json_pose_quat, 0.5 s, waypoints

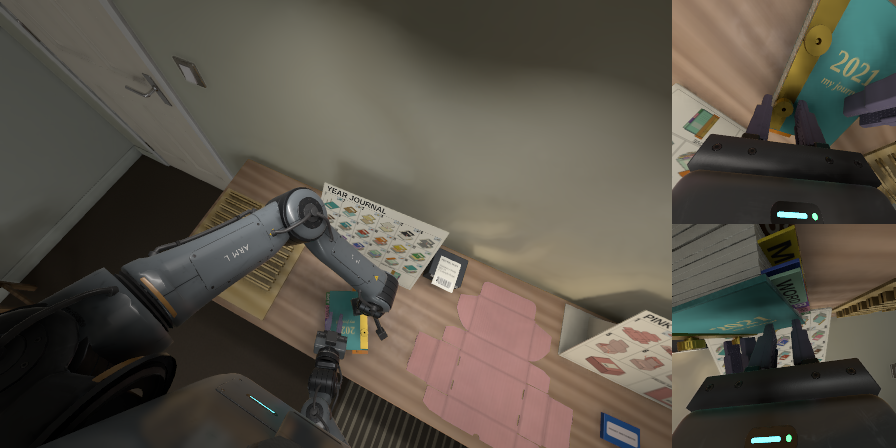R 227 38 79, 79 25 -56, -30 95 0, 23. L 305 -31 83, 0 0 -100, -64 77 0, 34. Base. Head 29 68. Camera 210 27 983, 33 18 -93, 48 -88 0
{"right": {"position": [0.227, 0.038, 0.079], "rotation": [0.462, -0.135, 0.874, 0.071], "gripper": 0.023}, "left": {"position": [0.305, -0.031, 0.083], "rotation": [0.002, -0.341, 0.940, 0.001], "gripper": 0.034}, "base": [0.000, 0.000, 0.000], "head": [0.499, 1.190]}

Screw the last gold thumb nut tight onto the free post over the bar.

{"right": {"position": [0.225, 0.036, 0.071], "rotation": [0.452, -0.135, 0.879, 0.071], "gripper": 0.024}, "left": {"position": [0.305, -0.031, 0.082], "rotation": [0.000, -0.770, 0.638, 0.002]}}
